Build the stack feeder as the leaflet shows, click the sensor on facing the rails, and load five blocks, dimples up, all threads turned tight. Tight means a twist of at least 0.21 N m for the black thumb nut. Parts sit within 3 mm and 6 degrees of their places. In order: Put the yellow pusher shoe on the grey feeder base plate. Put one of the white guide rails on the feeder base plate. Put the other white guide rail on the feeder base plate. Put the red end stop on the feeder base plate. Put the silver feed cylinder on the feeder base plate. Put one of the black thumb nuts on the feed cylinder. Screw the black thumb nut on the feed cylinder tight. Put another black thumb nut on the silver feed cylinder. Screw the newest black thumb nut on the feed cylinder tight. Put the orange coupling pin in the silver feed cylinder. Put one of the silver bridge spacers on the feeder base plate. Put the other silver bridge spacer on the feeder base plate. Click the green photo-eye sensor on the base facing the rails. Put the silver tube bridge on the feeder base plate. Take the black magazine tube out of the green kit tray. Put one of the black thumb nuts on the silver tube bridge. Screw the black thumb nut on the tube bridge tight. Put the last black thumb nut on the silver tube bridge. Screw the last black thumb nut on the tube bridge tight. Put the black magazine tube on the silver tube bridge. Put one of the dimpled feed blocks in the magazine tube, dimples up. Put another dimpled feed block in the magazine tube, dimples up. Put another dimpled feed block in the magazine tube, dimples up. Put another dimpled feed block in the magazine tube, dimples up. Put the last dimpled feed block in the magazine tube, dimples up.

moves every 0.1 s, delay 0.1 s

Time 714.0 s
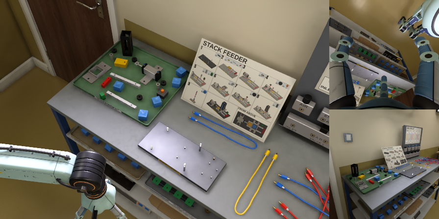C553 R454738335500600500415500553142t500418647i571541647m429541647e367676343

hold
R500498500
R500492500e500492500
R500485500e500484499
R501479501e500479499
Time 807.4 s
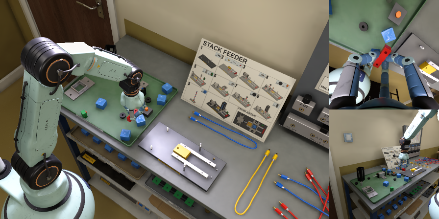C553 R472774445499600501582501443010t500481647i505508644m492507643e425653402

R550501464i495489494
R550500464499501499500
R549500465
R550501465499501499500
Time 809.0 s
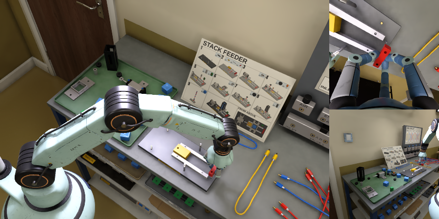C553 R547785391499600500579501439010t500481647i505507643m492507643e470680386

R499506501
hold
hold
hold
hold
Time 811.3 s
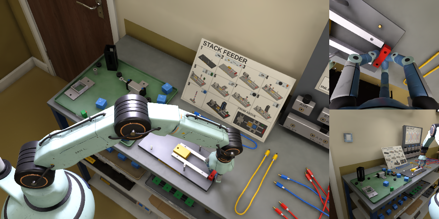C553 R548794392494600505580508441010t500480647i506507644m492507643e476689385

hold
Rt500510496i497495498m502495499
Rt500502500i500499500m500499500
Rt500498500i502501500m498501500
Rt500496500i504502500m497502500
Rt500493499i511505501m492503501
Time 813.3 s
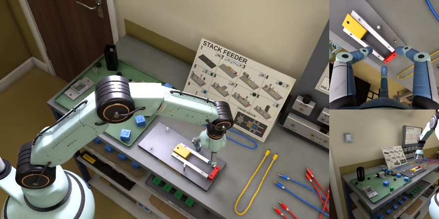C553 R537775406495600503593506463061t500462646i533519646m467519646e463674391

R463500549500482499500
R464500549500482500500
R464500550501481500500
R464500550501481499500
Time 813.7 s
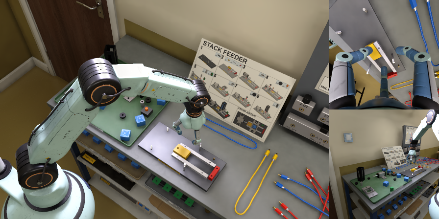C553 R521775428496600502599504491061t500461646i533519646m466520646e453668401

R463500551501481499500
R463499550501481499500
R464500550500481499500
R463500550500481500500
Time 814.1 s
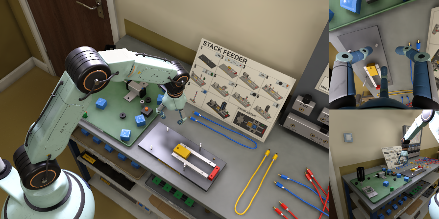C553 R505775450497600502598502520061t500461646i533519646m466520646e445665409

R464500550500482500500
R464500549501482500500
R464500549501481499500
R463500550500481499500
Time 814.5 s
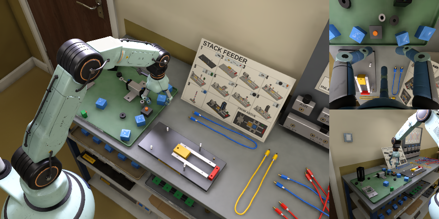C553 R489775472498600501588502547061t500461646i533519646m466520646e438667419

R464500549500482500500
R465500548500482500500
R467502546500482500500
R477512531501488500500
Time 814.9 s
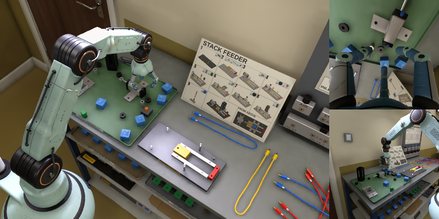C553 R473775494499600499571501570061t500461646i533519646m466520646e432671430

R488521516501494500500
R496516506
R499505502501499500500
R500500499
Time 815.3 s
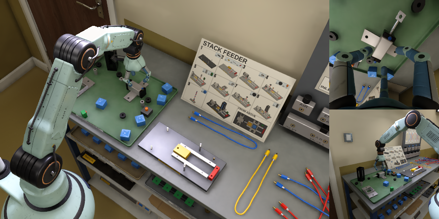C553 R466781504500600500562501578061t500461646i533519646m466520646e430677436

hold
hold
hold
R500507500
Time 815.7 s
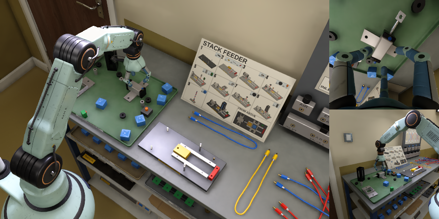C553 R466781503500600500562500579061t500461646i533519646m466520646e430676436

R500515499499500500500
R500522499
R500524500
R500519500
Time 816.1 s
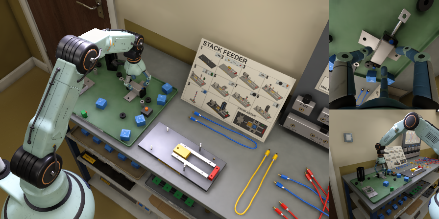C553 R466790503499600499562501579061t500461646i533519646m466520646e431680439

R500510500
hold
R500501500
hold
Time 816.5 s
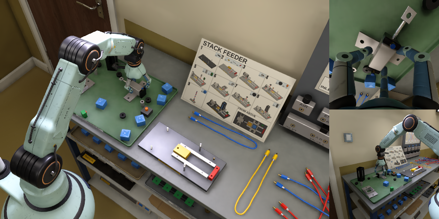C553 R466792503500600499562501579061t500461646i533519646m466520646e432681440

hold
Rt500505500i496498500m504498500
hold
Rt500505500i496498500m504498500
Rt500505500i496497500m504498500
Rt500505500m504497500
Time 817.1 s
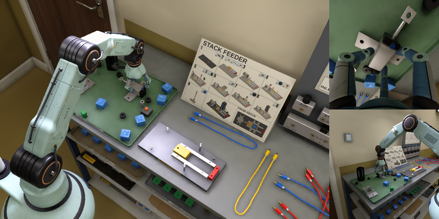C553 R466792503500600499562501579053t500466646i530518646m470518646e432681440

Rt500499500i501500500m504497500
Rt500499500m504497500
Rm504497500
Rt500501500i500499500m500499500
Rt500508498i491494498m508494497
Rt500515495i483490494m516489493
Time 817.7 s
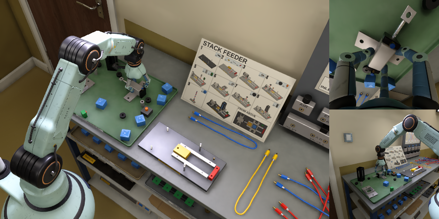C553 R466792503500600499562501579048t500467647i528517646m474516647e432681440

Rt500519493i478487490m522486489
Ri484488492m517487491
Rt500521492i490487495m511486493
Rt500520493i495487497m506485495
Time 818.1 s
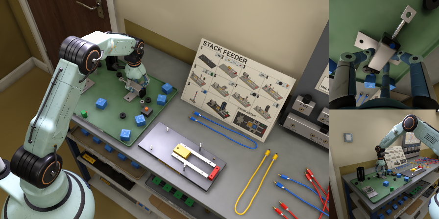C553 R466792503499600499562501579033t500468646i516515644m485515643e432682440

Ri496486497m506484495
hold
R500496499500501500500i496485496m505483495
R501478497500507500500
R502461494500514500500i497486496m503483495
R504462486500524500500
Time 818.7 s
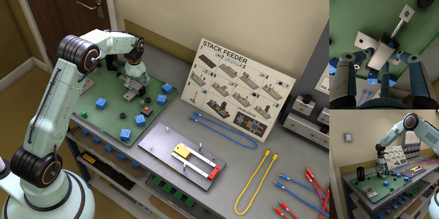C553 R467786502499600499568501574033t500467647i517513644m485513644e431680438

R508475478500533500500t500522491i499486496m502484495
R511487472500537500500
R511495469500538500500t500523491i500486497m501484496
R511497468499538500500
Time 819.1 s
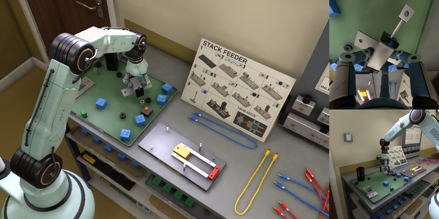C553 R471777490500600500597500525033t500466647i517512644m485512644e430669428

R511498468499538500500
R511498467500538500500i501486497m500484496
R511498467500538500500
R511498468499538500500
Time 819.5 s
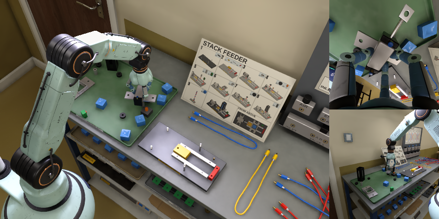C553 R475776478500600500597500475034t500466647i517512644m485512644e431665422

R511498468499538500500
R511498468500538500500
R511498468500538500500
R511497468500538500500
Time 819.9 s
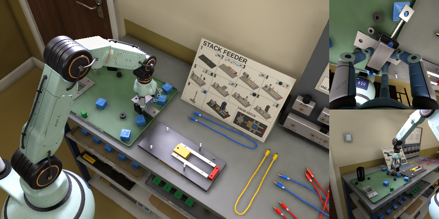C553 R480776464500600500566500425034t500466647i517512644m485512644e432661415

R511498468500537500500
R511498468500538500500
R511498468499538500500
R511498468499537500500
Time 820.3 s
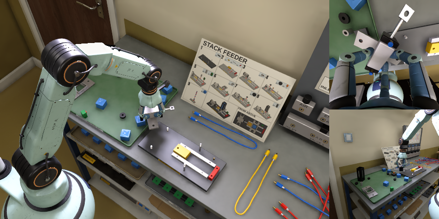C553 R485776450500600500514500401034t500466647i517512644m485512644e432658408

R511498468500537500500
R510498468500537500500
R510500470499536500500
R507511478499527500500t500525490i502486497
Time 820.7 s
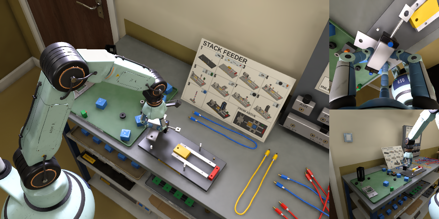C553 R490775434500600500452500412034t500466647i517512644m485512644e433655401

R504519488500517500500
R502514495500508500500
hold
hold
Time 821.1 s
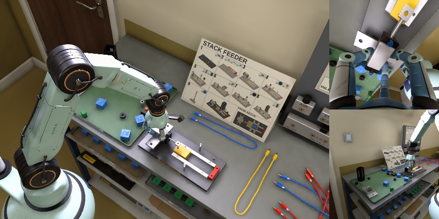C553 R491781430499600500439499421034t500466647i517512644m485512644e437657401

hold
hold
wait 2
R499499500501500499500
R499500499503501498500
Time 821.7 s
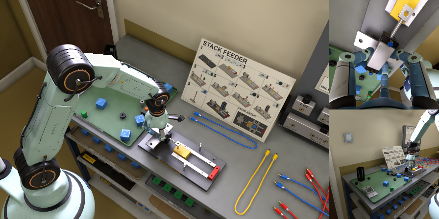C553 R491781430500600500439500421034t500466647i517512644m485512644e436657401

R499502499
R499503499
R500504500
R500505500
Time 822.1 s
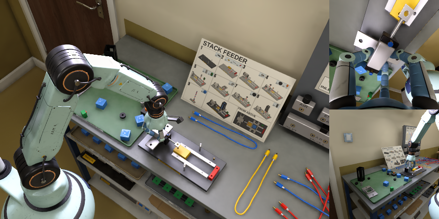C553 R491782430501600502438503421034t500466647i517512644m485512644e436657401

R500505500
R500504500
R500504500
R500505500
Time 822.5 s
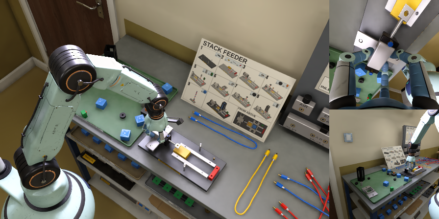C553 R491785430501600502438502421034t500466647i517512644m485512644e438658401

R500505500
R499505499
R499504499
R500504500
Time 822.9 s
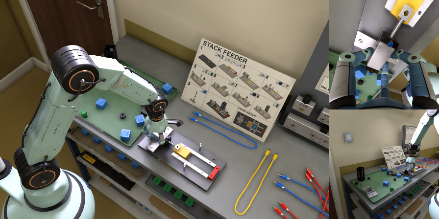C553 R491788430501600502438503421034t500466647i518511644m485512644e439659402

R500505500
R500504500
R500499500
hold
hold
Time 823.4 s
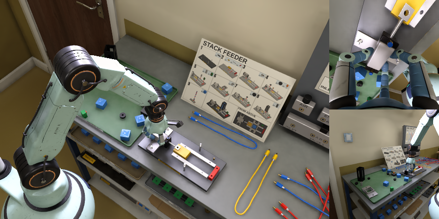C553 R491789430501600502438503421034t500466647i518511644m485512644e440660403

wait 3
R500500500t500523491i499491498m502489497
Rt500510497i500496499m501496499
Rt500499500i501500500m499500500
Rt500497500i503501500m497501500
Rt500496500i505501500m495501500
Rt500494500i512505502m486506502
R500500500t500495499i514506502m482506502
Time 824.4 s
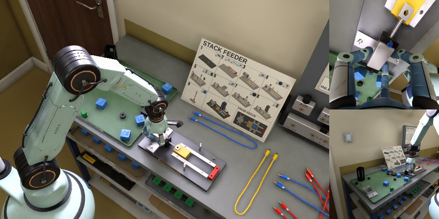C553 R491789430501600502438503421041t500462647i521514644m482514644e440660403

Rt500501499i510505502m487505502
Ri505502501m494502501
Rt500504500
hold
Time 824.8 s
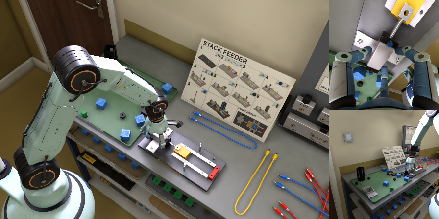C553 R491789430501600502438503421060t500462646i532519646m467519646e440660403

hold
hold
R498480501500494500500t500508500i493496500m507496500
R496461503500486500500t500502500i498499500m503498500
R490463508500475499500t500507498i492495498m508495498
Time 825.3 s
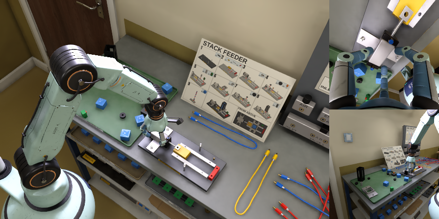C553 R490780431501600503447503415051t500467647i529517646m471517646e435656400

R484477513499466499500t500514495i483490493m517489493
R480488518499462500500t500504501i497499501m503498501
R478496520499462500500t500501502i500500502m500500502
R477499521499463499500t500498501i502501502m498501502
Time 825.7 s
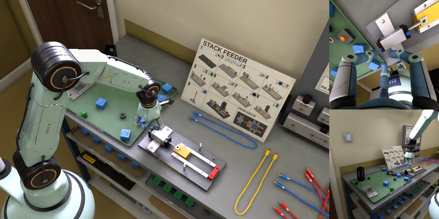C553 R483774437501600502491502400033t500474645i520512644m479512645e429653399

R476500521499462500500t500508497i490494496m511494496
R477500521500463500500t500503499i497498499m503498499
R477500521500463500500t500507498i492496497m508495497
R477500521500462500500t500495502i507504503m493504503
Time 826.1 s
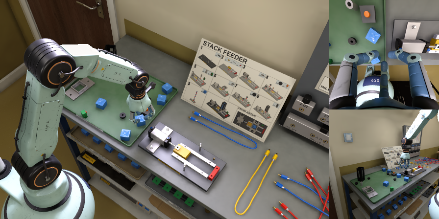C553 R473774446501600502547501412025t500477644i517510644m483509644e425652402

R476500521500462500500t500495502
R476500521500463500500
R477500520499463500500
R477503520499463500500
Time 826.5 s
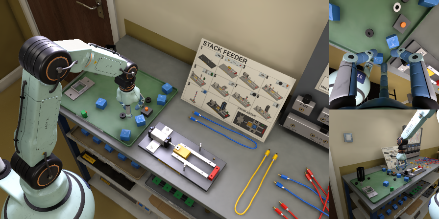C553 R462774455501600501588500452036t500473646i523513646m477513646e421652405

R478507520500463500500
R482514517500462500500
R486522512500464501500
R492527507500473501500
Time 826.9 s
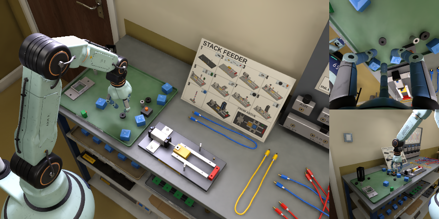C553 R453780464500600500599500515037t500473646i523513646m477513647e420655412

R497527504500482500500
R499516501
R499505500501498500500
hold
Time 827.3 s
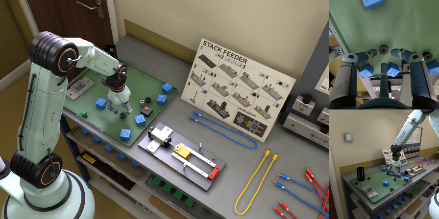C553 R452788465500600500595500530037t500473646i523513646m477513647e422658417

hold
hold
R500508500
R500515500499500500500
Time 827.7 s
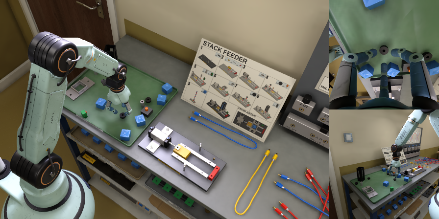C553 R452789465500600501595500531037t500473646i523513646m477513647e423659417

R500518500
R500516500
R500513500
R500508500
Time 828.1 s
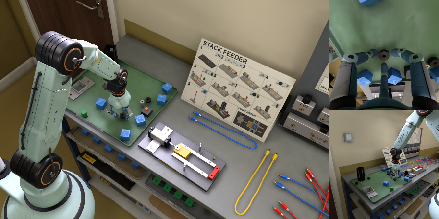C553 R452795465500600500595500531037t500473646i523513646m477513647e425661421

R500504500
hold
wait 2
Rt500504500i496498500m504498500
hold
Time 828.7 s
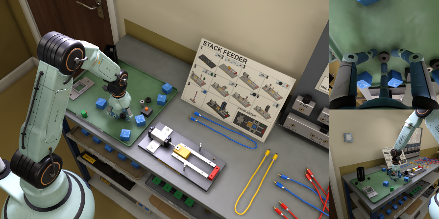C553 R452797465500600500595500531037t500473646i523513646m477513647e426663422

Rt500504500m504498500
Rt500504500i496498500m504497500
Rt500504500i496498500m504498500
Rt500504500i496498500m505497500
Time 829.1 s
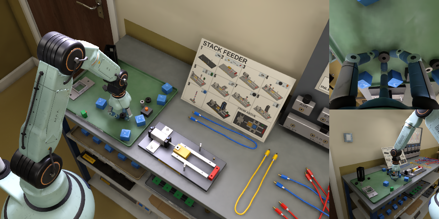C553 R452797465500600500595500531026t500479646i518511646m482510647e426663422

Rt500499500i501500500m502499500
Rt500503498i495497497m505497497
Rt500508496i490494495m510494494
Rt500510496i488493494m511494494
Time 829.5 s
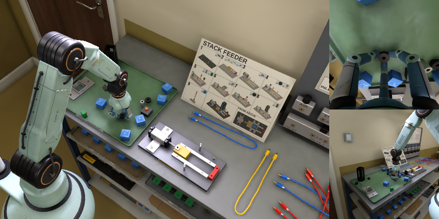C553 R452797465500600500595500531024t500479646i518510646m484509647e426663422

Ri489494495
Rm510494495
Rm510493495
hold
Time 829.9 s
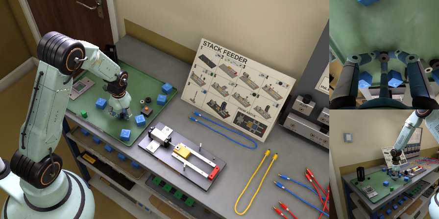C553 R452797465500600500595500531022t500481646i516510646m485509646e426663422

hold
R502476499500493500500t500509496i489493494m511493494
R507454497500485500500t500510496m511492494
R517455491500476500500i488493494
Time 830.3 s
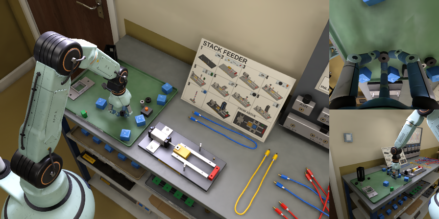C553 R453790465500600500593500538021t500480646i516510646m485509646e424661419

R529467487500467500500
R540481485500463500500
R544492482499463500500
R546497481499462499500
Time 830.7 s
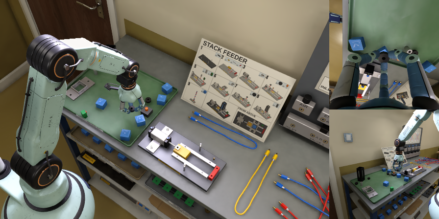C553 R466777458500600501564500577021t500480646i516510645m484509646e424655410

R546498481500462499500
R545498481500463499500i489492495
R545499481499463499500
R545504481499462499500
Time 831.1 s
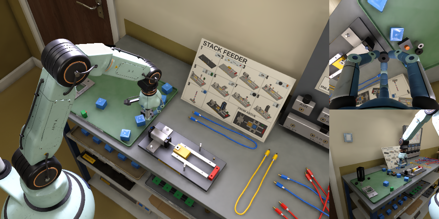C553 R486776450499600501512499599021t500480646i516509646m484509646e432658408

R541510483500463499500
R528520489500472499500
R512527495500484499500
R503518499500493499500
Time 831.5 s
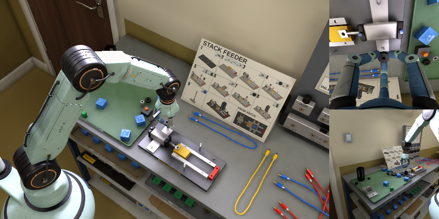C553 R501783444499600501465499594021t500480646i516509646m484509646e443664408

R500505500
hold
hold
hold
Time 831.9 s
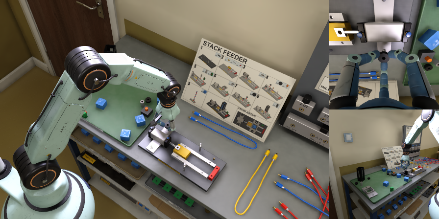C553 R501786443500600501462499593021t500480646i516509646m484509646e445666409

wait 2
R500501501
R500502502
R500504502
R500505501
R500505500
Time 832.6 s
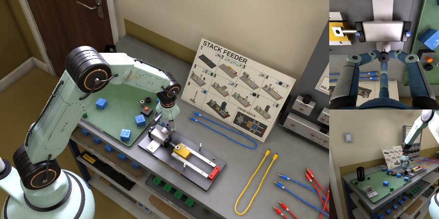C553 R501787444500600500462499593021t500480646i516509646m484509646e446667410

R500505500
R500506500
R500506500
R500506499t500511495i490491494m510491494
